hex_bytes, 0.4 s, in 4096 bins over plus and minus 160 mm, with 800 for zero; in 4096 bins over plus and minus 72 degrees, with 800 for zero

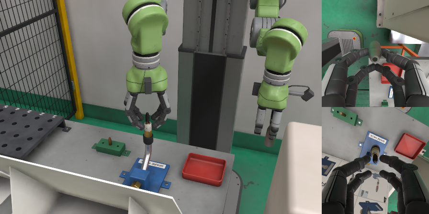R -35 436 623, -1 100 0, 99 1 10, 17, tips 18 -16 147, 18 16 147, -18 16 146, -18 -16 146. L 274 500 664, 0 100 0, -32 0 -95, 19, tips 18 16 145, 18 -19 145, -18 -4 145, -18 5 145. Base. Camera 627, 0 54 84, 100 1 0

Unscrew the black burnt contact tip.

8507517FE7FF803D7DDE9800800800800800800800800800800800800800800800800800800F7E800800800800800800800800800800800800800800800
